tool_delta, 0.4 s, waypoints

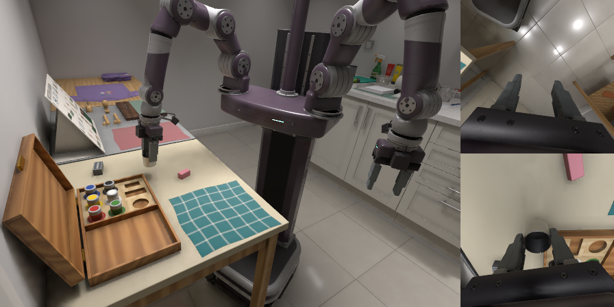R -269 446 797, -10 99 -7, 66 1 -75, 45. L 427 363 543, 0 100 1, 94 0 -34, 54. Base. Camera 532, 3 47 88, 100 -6 0

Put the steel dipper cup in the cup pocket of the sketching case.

R410626505492500447495 L500500500500500500500 B500500500
